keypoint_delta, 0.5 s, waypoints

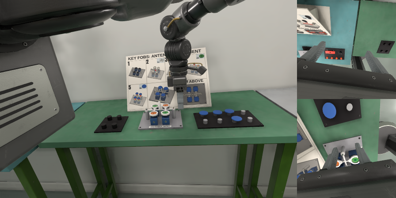R 98 264 591, 0 100 0, -12 0 -99, 47. L -556 3 812, 0 100 0, 96 0 -28, 110. Base. Camera 348, -4 36 93, 99 12 0

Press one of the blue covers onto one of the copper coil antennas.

R595526513500500500500500500 L501500500499500500499500501 B500500500
